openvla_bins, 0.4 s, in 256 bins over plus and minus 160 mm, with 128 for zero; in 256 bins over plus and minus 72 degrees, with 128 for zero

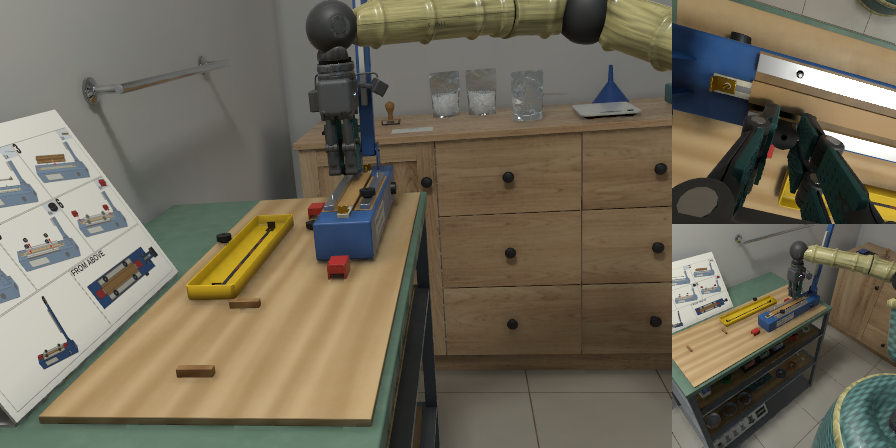R 15 -108 1244, 10 95 28, -20 30 -93, 21. Base. Camera 353, -10 -96 -28

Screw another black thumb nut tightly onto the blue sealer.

128 134 130 131 165 139 29 128 128 128
